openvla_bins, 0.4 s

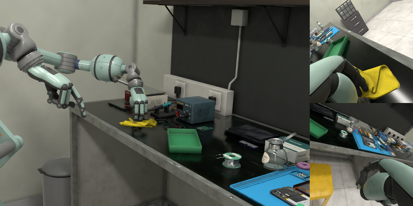R -250 30 980, -3 97 23, 99 5 -10, 0, tips 33 78 94, 29 109 121, 5 40 64, -10 38 59. L -77 69 1591, -3 98 20, -38 -19 90, 10, tips 15 -33 124, 24 -59 125, 6 -58 126, -10 -40 66. Camera 460, 4 -97 -23

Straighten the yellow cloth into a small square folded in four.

128 128 128 128 128 128 0 128 128 128 128 128 128 128 128 128 128 128 128 128 128 128 128 128 128 0 128 124 128 128 133 128 128 134 128 128 128 128
